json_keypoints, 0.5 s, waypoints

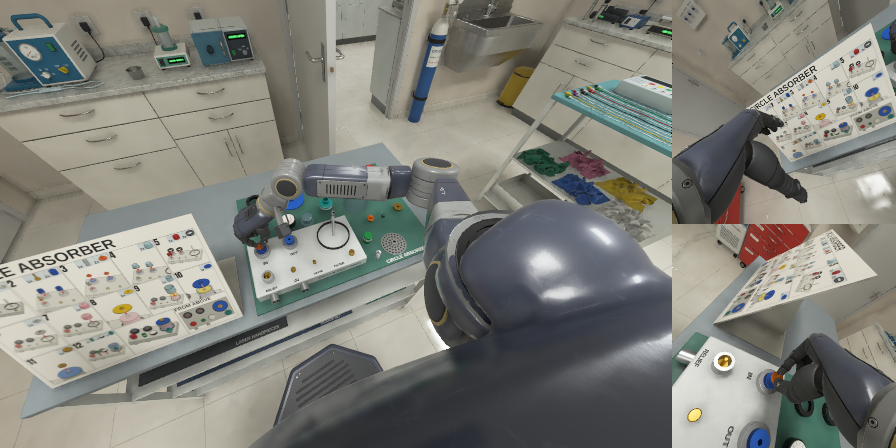R 477 -12 103, 4 3 -100, 31 95 4, 0, tips 15 36 124, 16 55 126, 7 45 63, -10 43 56, -22 42 51. L 319 371 309, 0 0 -100, -100 0 0, 96, tips 15 12 123, 21 -106 124, 4 -106 125, -13 -107 122, -28 -104 102. Base. Head -30 54. Camera 96 -36 629, 51 -30 -81, -50 -86 0
{"right": {"points": [472.1, -14.8, 222.6, 474.3, -21.2, 102.4, 480.4, -2.2, 103.2], "thumb": [15.0, 36.2, 124.1], "index": [16.1, 55.2, 125.6], "middle": [6.7, 44.7, 62.8], "ring": [-10.0, 43.1, 55.8], "little": [-21.8, 41.7, 50.9]}, "left": {"points": [319.7, 371.1, 428.9, 261.4, 370.7, 309.1, 377.4, 370.7, 308.7], "thumb": [15.0, 12.0, 123.1], "index": [21.1, -105.7, 124.2], "middle": [4.0, -106.2, 125.3], "ring": [-12.5, -106.9, 121.5], "little": [-28.1, -104.4, 102.2]}, "base": [0.0, 0.0, 0.000], "head": [-0.528, 0.941]}

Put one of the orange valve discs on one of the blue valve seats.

{"right": {"points": [471.2, -15.2, 216.0, 473.8, -21.4, 95.8, 480.0, -2.2, 96.6], "thumb": [16.1, 47.8, 120.5], "index": [18.3, 43.7, 120.5], "middle": [6.7, 44.7, 62.7], "ring": [-10.1, 43.4, 55.7], "little": [-21.4, 41.7, 50.8]}, "left": {"points": [319.4, 370.1, 429.4, 261.1, 369.8, 309.5, 377.1, 369.7, 309.3]}, "base": [-0.1, -0.1, 0.000]}
